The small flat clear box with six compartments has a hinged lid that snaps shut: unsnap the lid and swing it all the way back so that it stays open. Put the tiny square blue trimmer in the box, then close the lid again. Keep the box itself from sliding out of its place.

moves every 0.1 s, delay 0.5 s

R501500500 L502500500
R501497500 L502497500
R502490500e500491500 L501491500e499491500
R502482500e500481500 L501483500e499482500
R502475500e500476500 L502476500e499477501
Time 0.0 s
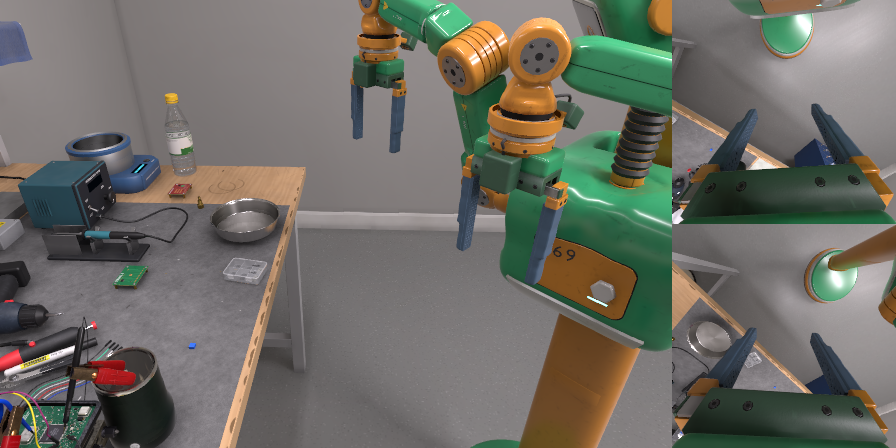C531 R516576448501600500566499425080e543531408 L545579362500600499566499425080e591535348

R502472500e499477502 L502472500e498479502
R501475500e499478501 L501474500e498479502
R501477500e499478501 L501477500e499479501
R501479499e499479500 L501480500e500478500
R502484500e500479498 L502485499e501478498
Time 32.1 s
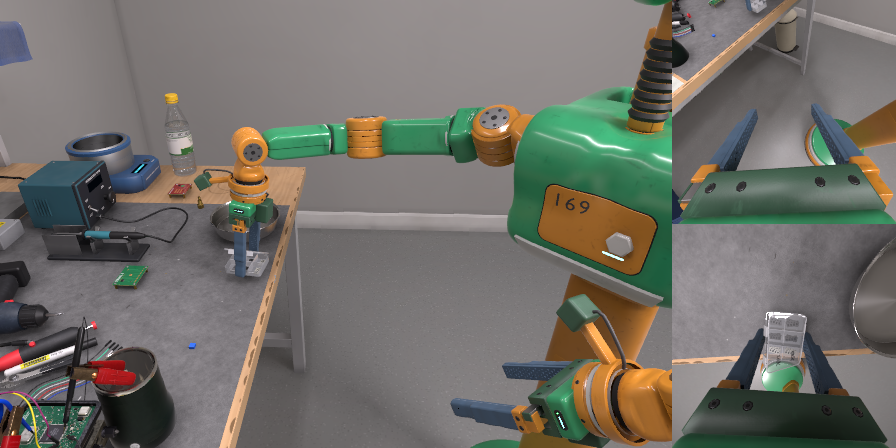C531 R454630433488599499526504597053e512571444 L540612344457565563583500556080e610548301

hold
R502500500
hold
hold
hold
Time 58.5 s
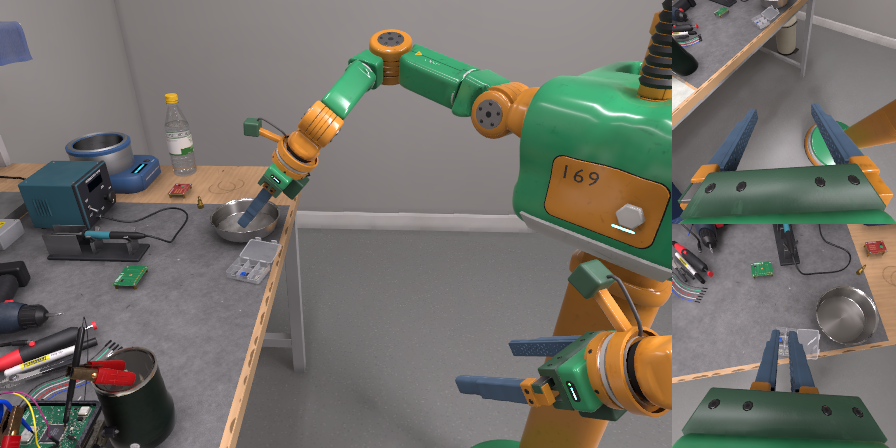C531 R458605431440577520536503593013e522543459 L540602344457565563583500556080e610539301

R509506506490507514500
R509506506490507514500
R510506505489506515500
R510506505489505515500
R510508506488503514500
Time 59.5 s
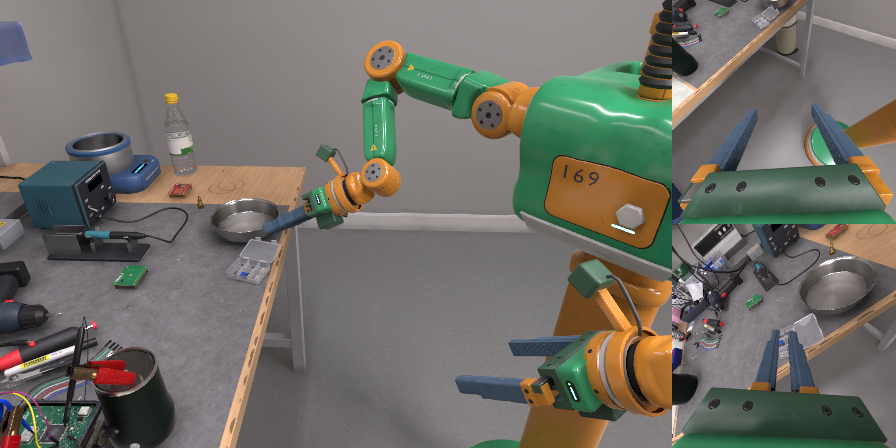C531 R467613436415549519546554570013e522548460 L540602344457565563583500556080e610539301

R508511506485497511500
R507511507485499511500
R504512508486502511500
R501512509486504511500
R499513509486506510500
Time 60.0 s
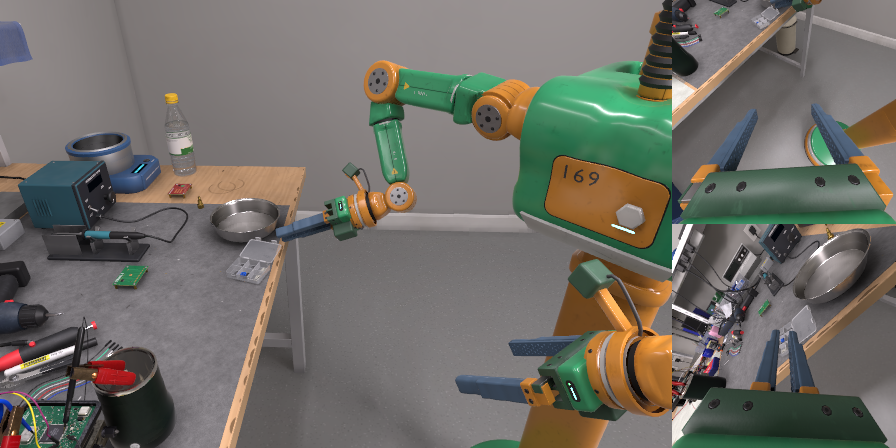C531 R472618440406533505530579554013e524556462 L540602344457565563583500556080e610539301

R498513509487507509500
R498510507490507507500
R499507505493505504500
R500504503496503502500
hold
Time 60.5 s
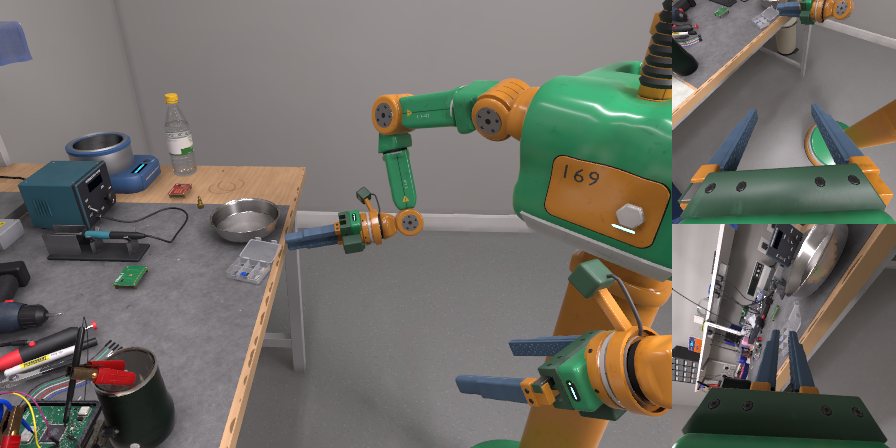C531 R473625444401513500512594531013e529571462 L540602344457565563583500556080e610539301

hold
hold
R501499500
R500499500
R496499500
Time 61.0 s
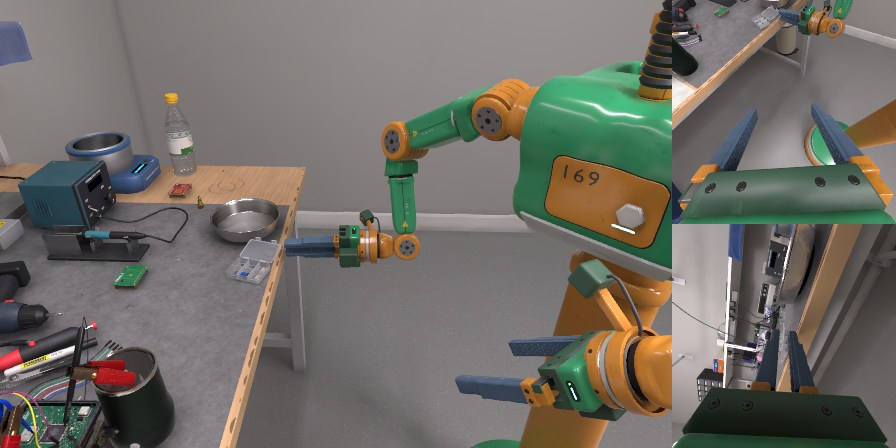C531 R472629447400504507505599516013e532579460 L540602344457565563583500556080e610539301

R490498501
R488498501
R489499501
R493500500
hold
hold
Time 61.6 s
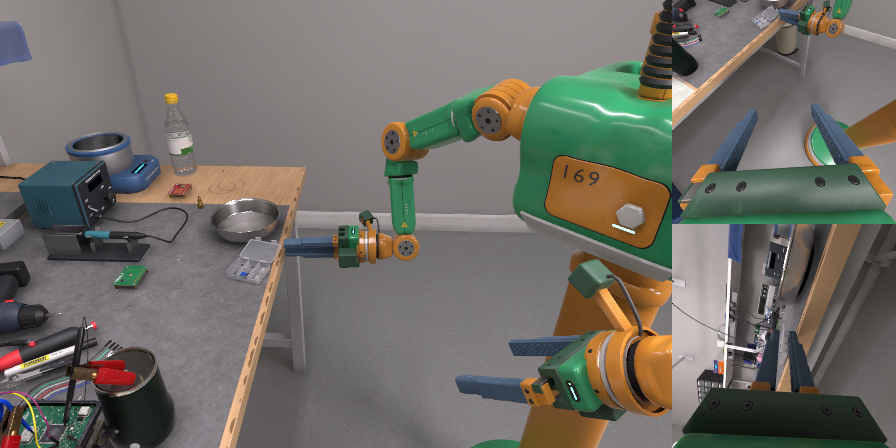C531 R470629447400504507505598517013e531579459 L540602344457565563583500556080e610539301

R502499500500500500497
hold
R501499500500500500497
hold
R501499500500500500497
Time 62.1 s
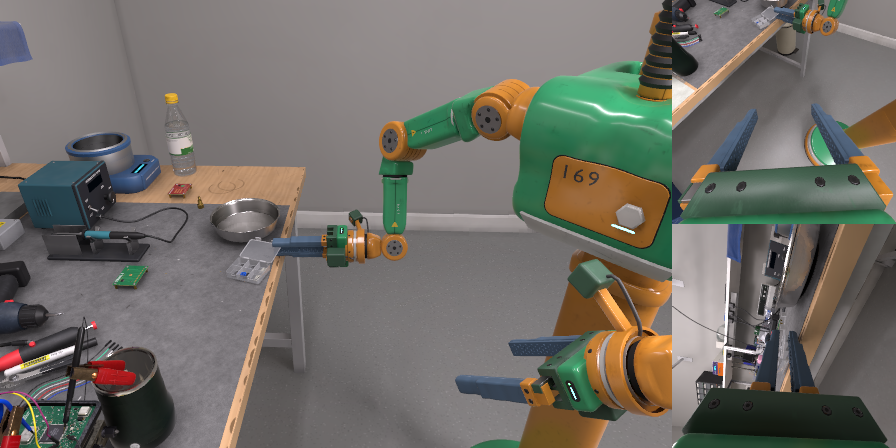C531 R466629447400504507505598517013e530578459 L540602344457565563583500556080e610539301

R502498500503500499500
R502497499507500498500
R501494499513500496509
R500492498517500495500
R500492498518500494500
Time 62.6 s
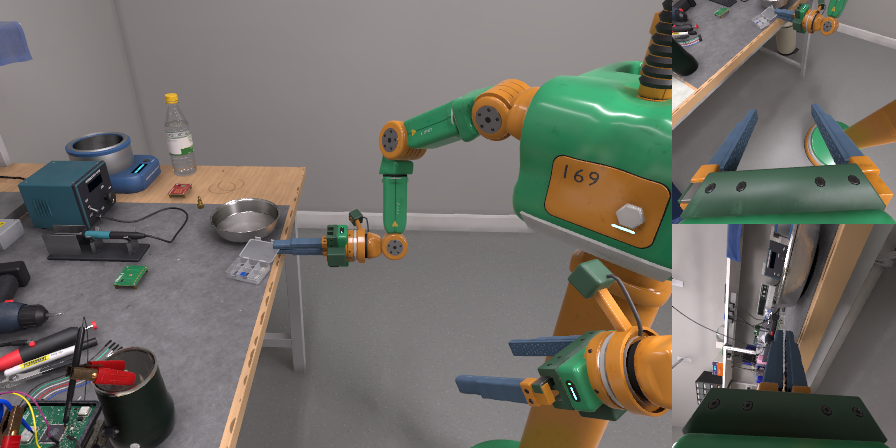C531 R466628447400504507505598517002e530578459 L540602344457565563583500556080e610539301

R500492497518500494500
R499492497519499494500
R499492496519499494509
R499492496519499494500
R499493496519499495500
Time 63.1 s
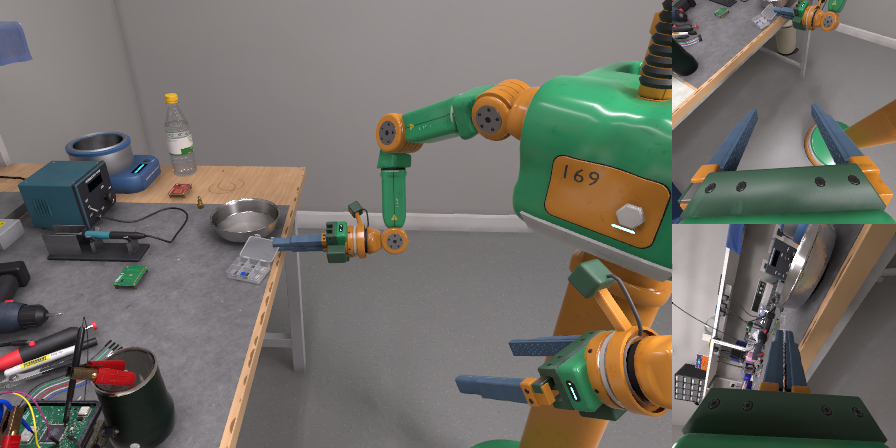C531 R466626447401509509512593536002e528573460 L540602344457565563583500556080e610539301

R498494496519499495500
R498494495518499495500
R498495494518498494500
R498496494519498494500
R498496495519499495500
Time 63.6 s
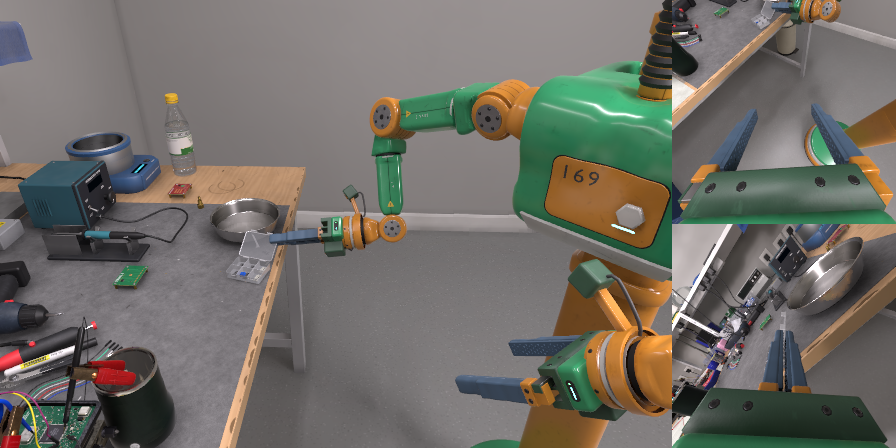C531 R465622445402518513522573565002e525567461 L540602344457565563583500556080e610539301

R499496494519499495500
R498496494519499495500
R498497493519499495500
R498498493519498495500
R499499493519498494500
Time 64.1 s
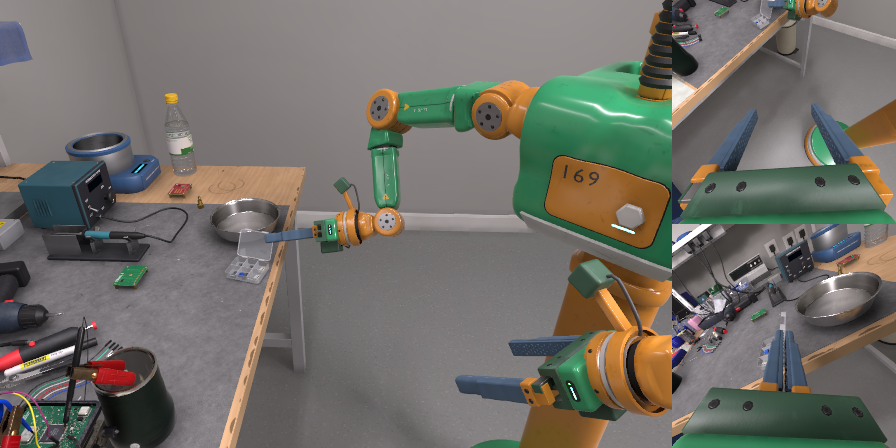C531 R464620442404523518527545585002e524565460 L540602344457565563583500556080e610539301

R499499493519499494500
R499499492519499495500
R498499493519499495500
R498500493519498495500
R499501493519499495500
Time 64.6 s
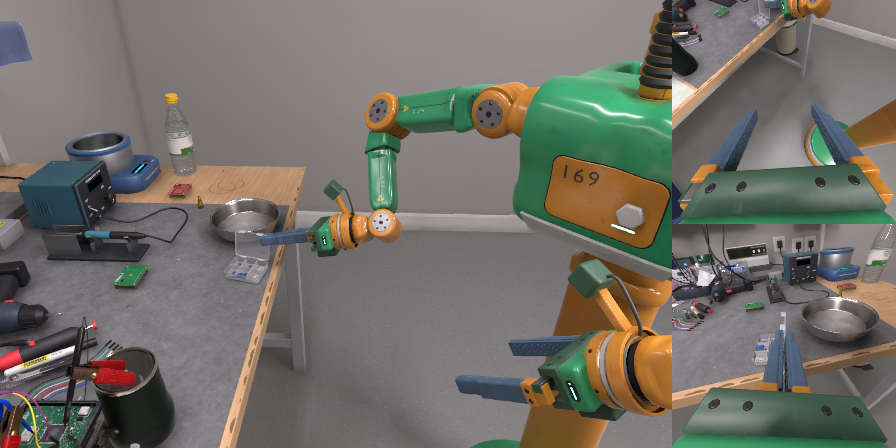C531 R462619439406525524528511596002e523568458 L540602344457565563583500556080e610539301

R499502493519499495500
R499503493519499495500
R499504493519499495500
R500504493519500495500
R500504493519500495500
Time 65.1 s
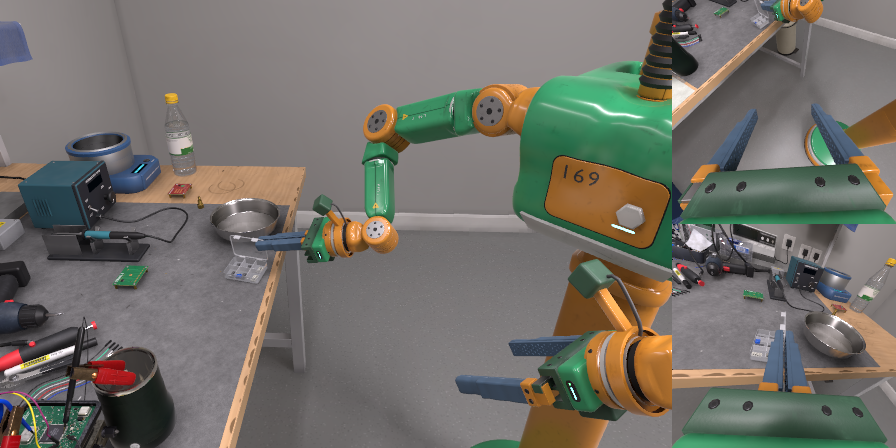C531 R461619435408525532526475593002e523574454 L540602344457565563583500556080e610539301

R500505493519500495500
R499505493518499495500
R500504495515499496500
R500504496511500497500
R501502498506500498500
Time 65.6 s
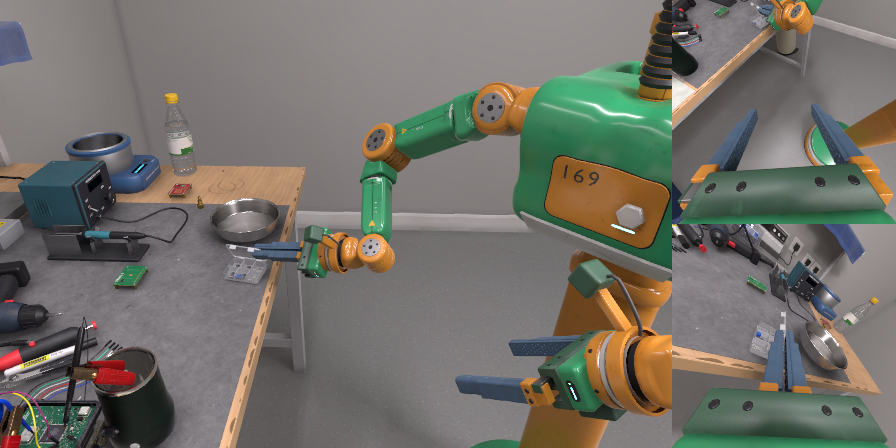C531 R460621432411521540522442579002e522581448 L540602344457565563583500556080e610539301

hold
R501500500
hold
R501500500500500500510
hold
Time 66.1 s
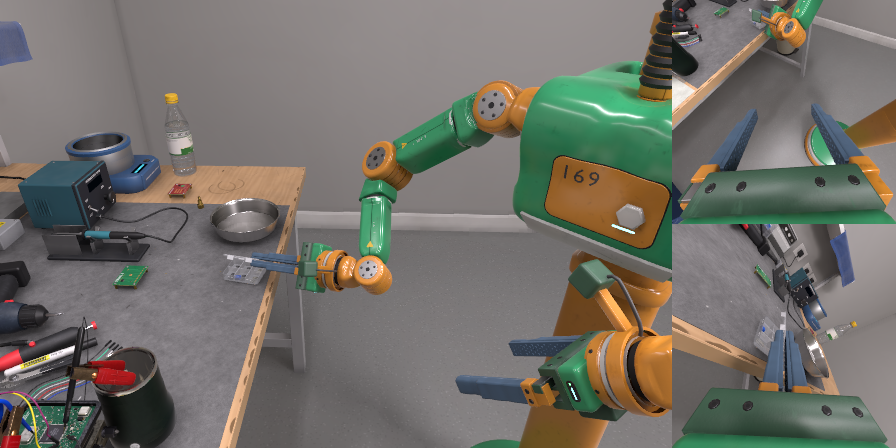C531 R459624429412515545517422560002e522585442 L540602344457565563583500556080e610539301

hold
hold
R502499500
R508498497
R515496493
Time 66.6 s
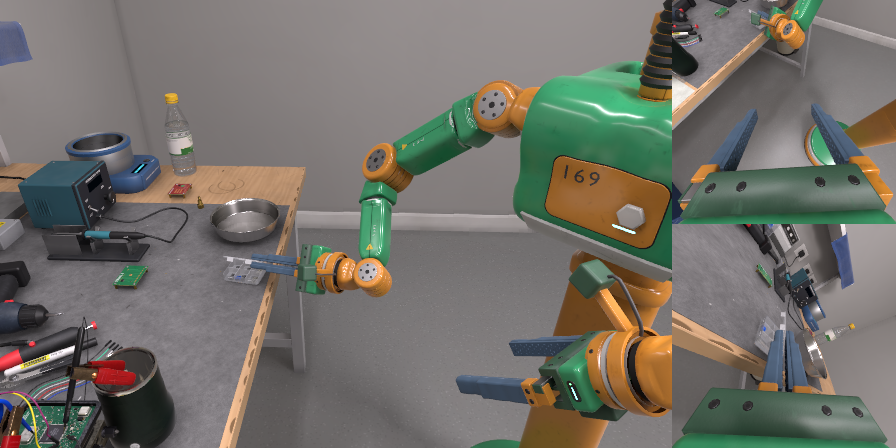C531 R459624429412516545516421559012e522585442 L540602344457565563583500556080e610539301

R518491493
R514486496500501500488
R504483502496501497500
R493483507492501493500
R486489509489501490500
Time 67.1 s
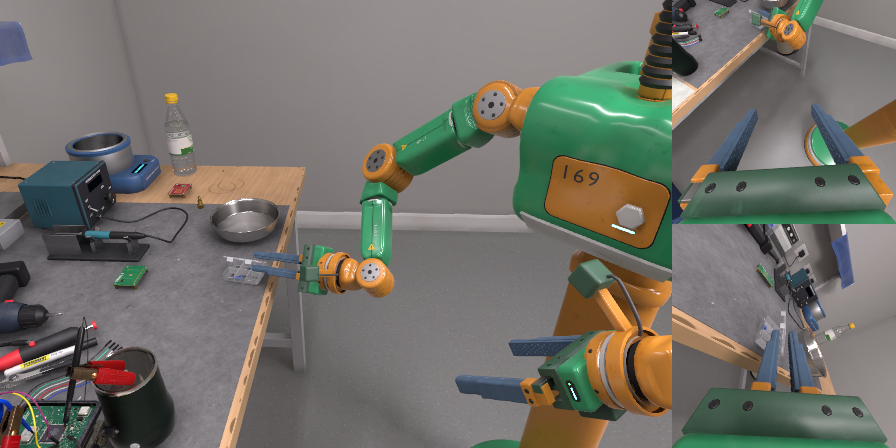C531 R462623428412516545516421560012e522585442 L540602344457565563583500556080e610539301

R484496507487501489500
R485500506486500489500
R486500505486500488500
R486500505486501488500
R486500504486501488500
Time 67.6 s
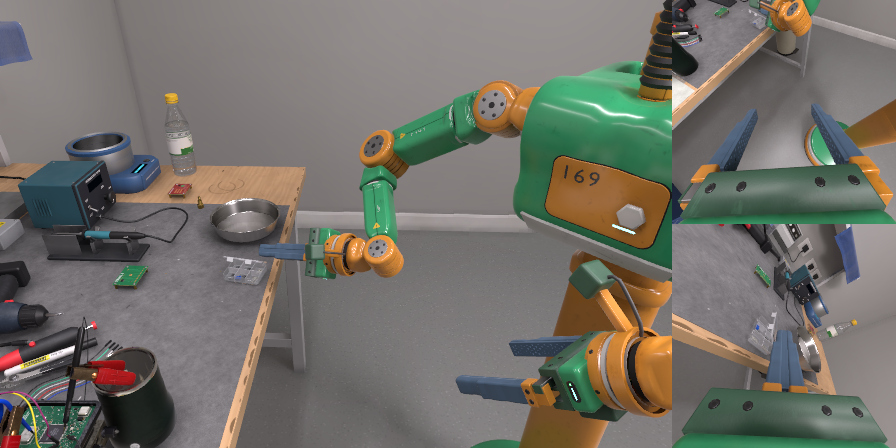C531 R462616429415528543510426567000e520577448 L540602344457565563583500556080e610539301

R489503503487500488500
R492507500487500489500
R496511497488500490500
R500514495489501491500
R502515494490500492500
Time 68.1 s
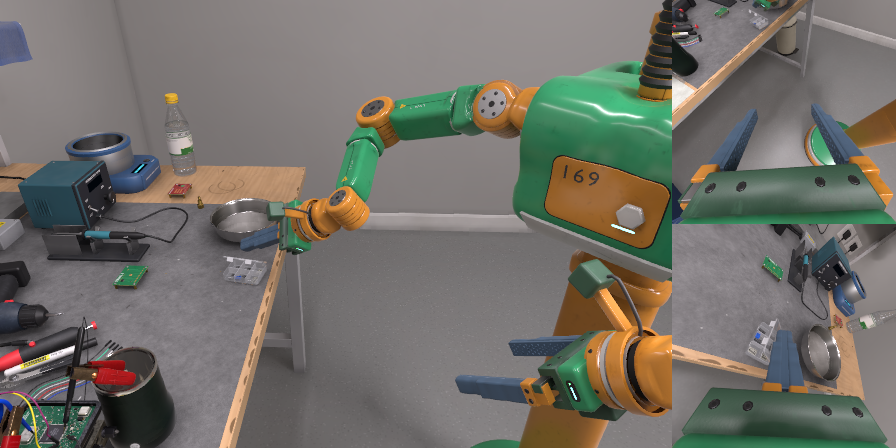C531 R453617431424556534497445583000e519565454 L540602344457565563583500556080e610539301

R502515494491500493500
R502513496494500495500
R502510498497500497500
R502508499
R502507500
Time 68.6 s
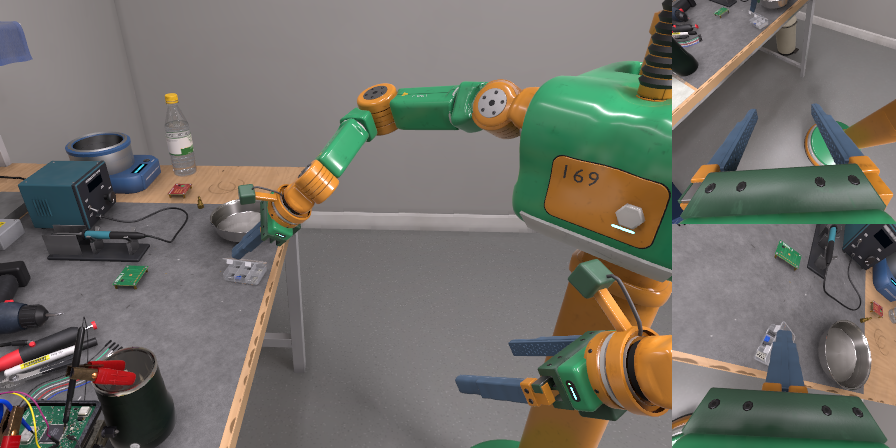C531 R451623430436574521489465593000e519562455 L540602344457565563583500556080e610539301

R502507500
R502508500
R502508500
hold
hold
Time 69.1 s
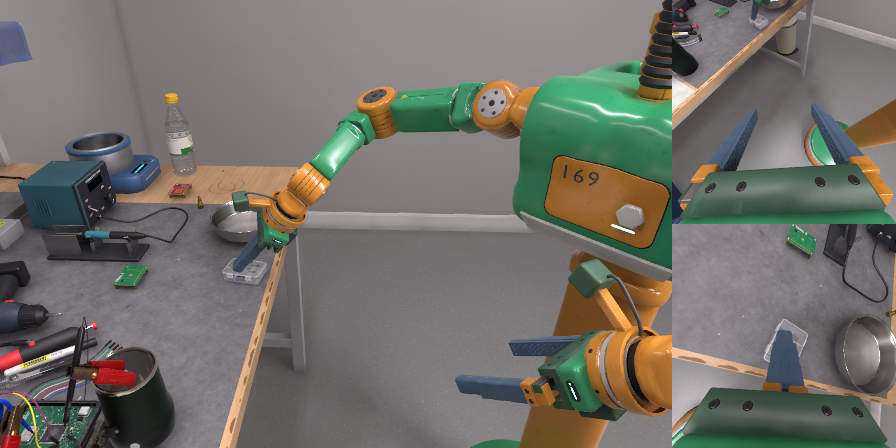C531 R451628429440578516488471595000e519564455 L540602344457565563583500556080e610539301

R502494501
R501482501500500498540
R500466501500500499540
R502457500500500500540
R503453500500500501540
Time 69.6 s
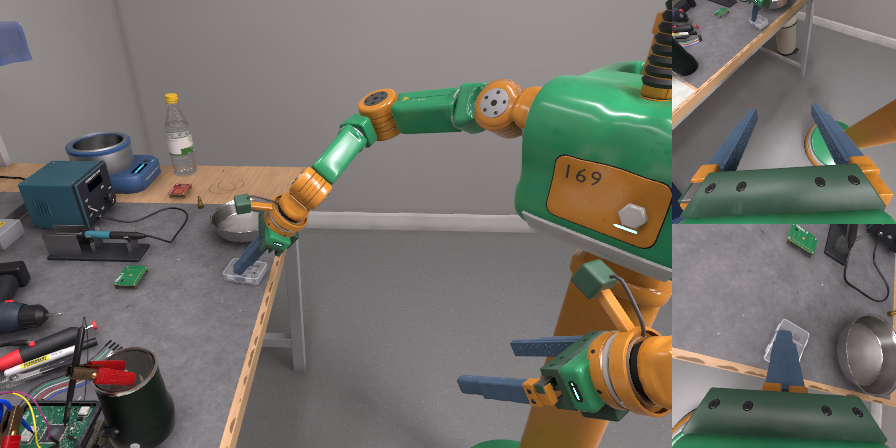C531 R451629429439578516488471595000e519564454 L541602344457565563583500556080e610539301

R502456500500500500538
R501465500
R500475501
R500487501
hold
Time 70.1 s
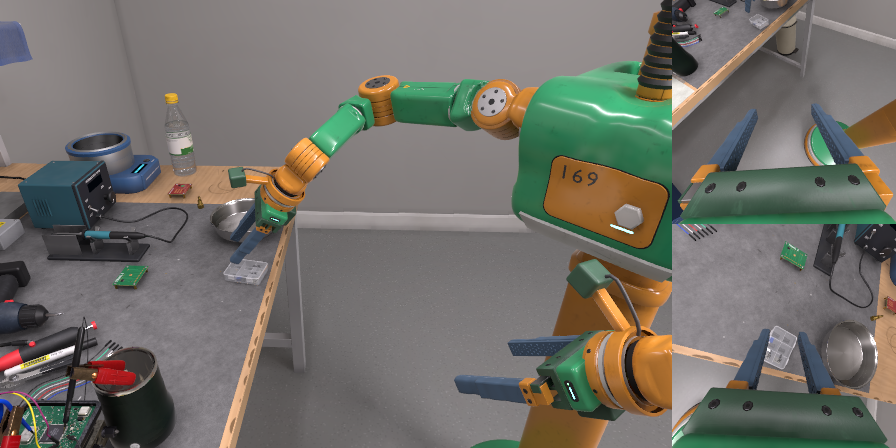C531 R451613429440579516487471595062e520557457 L540602344457565563583500556080e610539301

R502499500
hold
hold
hold
hold
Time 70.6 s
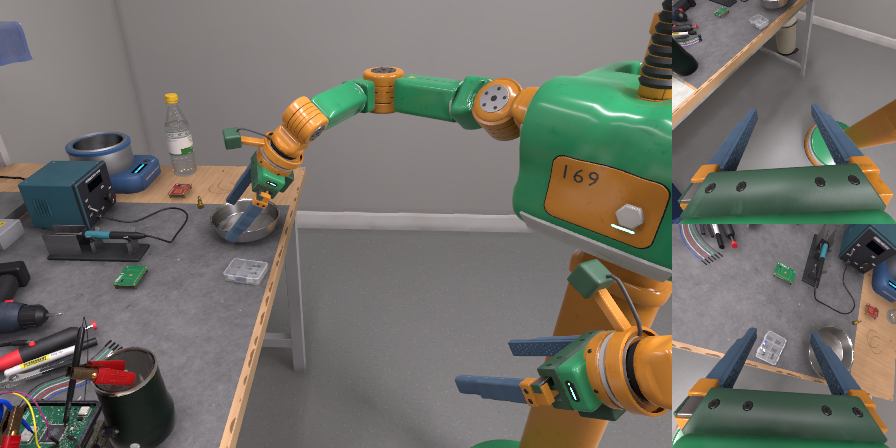C531 R451602429441579516487471595080e520554458 L540602344457565563583500556080e610539301

hold
hold
hold
hold
hold
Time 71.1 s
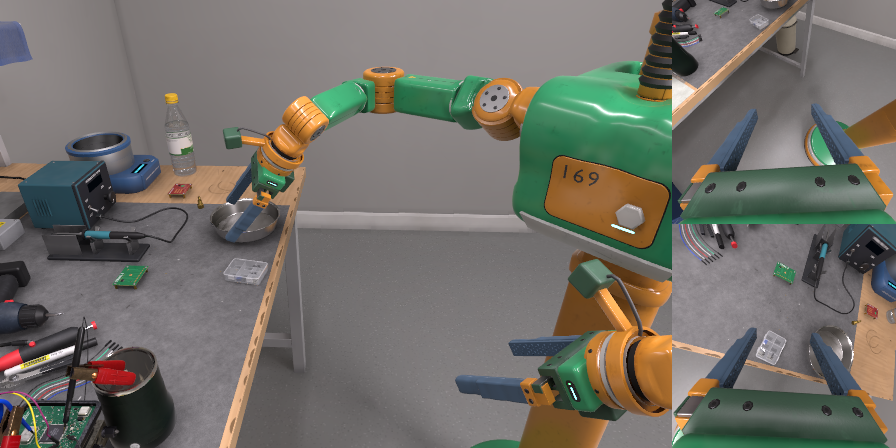C531 R451602429441579516487471595080e520554458 L540602344457565563583500556080e610539301

hold
hold
hold
hold
hold
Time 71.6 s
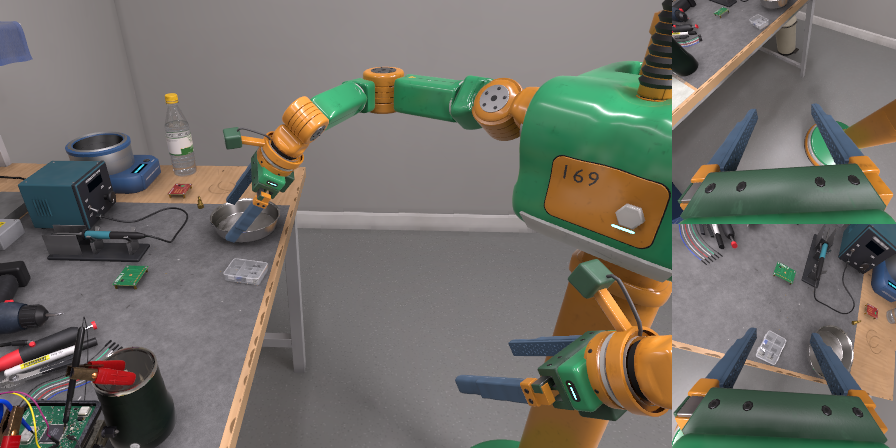C531 R451602429441579516487471595080e520554458 L540602344457565563583500556080e610539301

done
